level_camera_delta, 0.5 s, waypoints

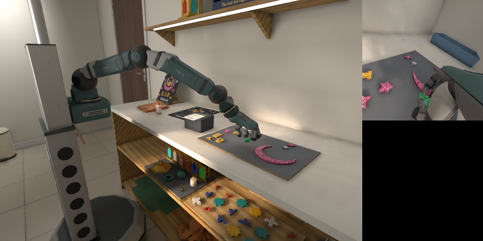R 277 341 742, 17 96 22, 78 0 -62, 4, tips 18 33 106, 18 60 108, 6 44 68. Base. Camera 379, -1 32 95, 100 2 0

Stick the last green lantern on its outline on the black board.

R429388520500500500497t500502499i501496498m500500499 B500500500
